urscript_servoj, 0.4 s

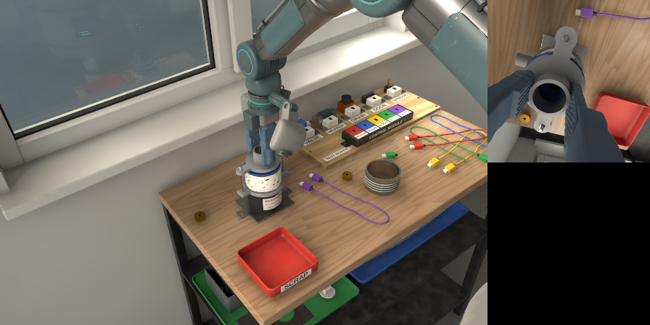R joints 2 55 77 0 48 -90, 692 -23 154, 0 0 -100, -100 3 0, 41. Torso joints 257. Camera 25 460 783, 67 -42 -61, -58 -81 -8
servoj([0.0346, 0.9524, 1.3501, 0.0020, 0.8394, -1.5734])
rq_move(140)
set_torso([0.257])

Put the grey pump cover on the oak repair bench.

servoj([0.0419, 0.8787, 1.4045, 0.0023, 0.8594, -1.5237])
rq_move(251)
